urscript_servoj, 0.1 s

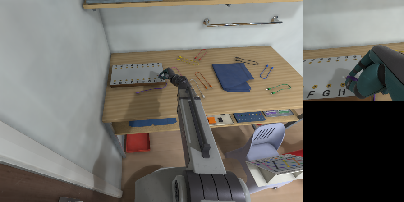R joints 6 78 54 58 -27 -15, 748 44 921, 38 63 -68, 92 -34 20, 0, tips 17 40 122, 16 61 122, 7 33 73, -8 30 66, -17 30 59. Torso joints 635. Base. Head -5 53. Camera 28 165 1606, 60 -5 -80, -8 -100 0
servoj([0.1060, 1.3613, 0.054, 1.0121, -0.4746, -0.2626])
rq_move(255)
set_thumb([0.017, 0.040, 0.122])
set_index([0.016, 0.061, 0.122])
set_middle([0.007, 0.033, 0.073])
set_ring([-0.008, 0.030, 0.066])
set_little([-0.017, 0.030, 0.059])
set_torso([0.635])
set_base([0.000, 0.000, 0.0000])
set_head([-0.0808, 0.9291])

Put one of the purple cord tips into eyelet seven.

servoj([0.0843, 1.3152, 0.058, 1.0649, -0.4317, -0.3185])
set_thumb([0.018, 0.045, 0.121])
set_index([0.017, 0.056, 0.121])
set_middle([0.007, 0.033, 0.074])
set_ring([-0.008, 0.030, 0.065])
set_little([-0.017, 0.031, 0.060])
set_base([0.000, 0.000, 0.0002])
